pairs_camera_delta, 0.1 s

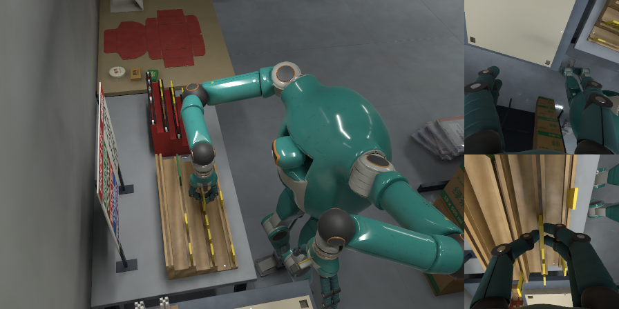R -97 150 1417, -4 65 76, 98 -12 15, 1, tips 0 -9 145, 12 8 146, -12 8 146. L 194 296 982, -4 66 75, -42 -70 58, 126, tips 0 75 145, 12 -74 147, -12 -74 147. Base. Camera 2083, 4 -65 -76

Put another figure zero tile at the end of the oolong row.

R: position x=-8 y=-46 z=+5 rotation rx=+0.1 ry=+0.1 rz=+0.0 grip=-1 thumb thumb_x=+0 thumb_y=+16 thumb_z=-8 index index_x=+0 index_y=-12 index_z=-6 middle middle_x=+0 middle_y=-13 middle_z=-6 | L: position x=+0 y=+0 z=+0 | base forward=+0 left=+0 turn_left=+0.0
